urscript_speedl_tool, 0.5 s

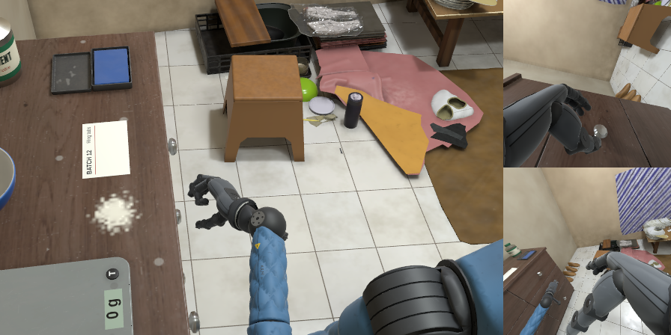R 486 661 803, -75 62 -23, -19 14 97, 96, tips 17 -13 122, 29 106 123, 6 107 125, -18 107 121. L -70 1121 897, -69 71 14, 16 33 -93, 52, tips 17 -12 124, 27 -81 125, 6 -81 124, -13 -40 67. Camera 1248, 3 74 67, 100 -4 0

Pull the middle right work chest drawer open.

speedl(in_tool([0.000, 0.000, 0.000, 0.00, 0.00, 0.00]), a=5) # right
rq_move(0) # right
set_thumb([0.000, 0.000, 0.000]) # right
set_index([0.000, 0.000, 0.000]) # right
set_middle([0.000, 0.000, 0.000]) # right
set_ring([0.000, 0.000, 0.000]) # right
speedl(in_tool([-0.011, -0.003, 0.069, 0.00, 0.00, 0.00]), a=5) # left
rq_move(115) # left
set_thumb([0.000, 0.000, 0.000]) # left
set_index([0.000, 0.000, 0.000]) # left
set_middle([0.000, 0.000, 0.000]) # left
set_ring([0.000, 0.000, 0.000]) # left
